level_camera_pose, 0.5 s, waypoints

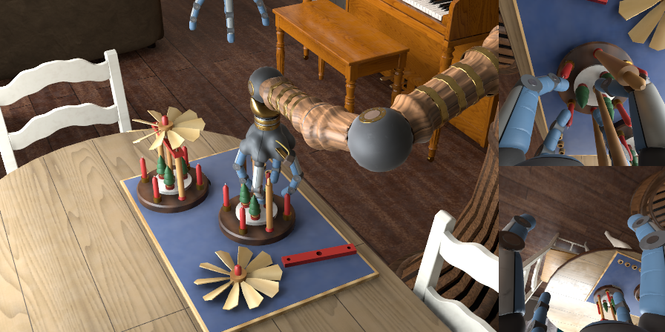R -83 745 1873, 0 100 0, 7 0 -100, 195, tips 0 -110 179, 109 0 179, 0 109 179, -109 0 179. L 17 950 1309, 0 100 0, -35 0 -94, 68, tips 0 44 179, 44 0 179, 0 -44 179, -43 0 178. Camera 1055, -2 56 83, 100 3 0
R479686718500600500507500400195t500500500i500500500m500500500r500500500 L504738577500600500465500406068t500500500i500500500m500500500r500500500

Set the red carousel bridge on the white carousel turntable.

L504735577500600500465500406069
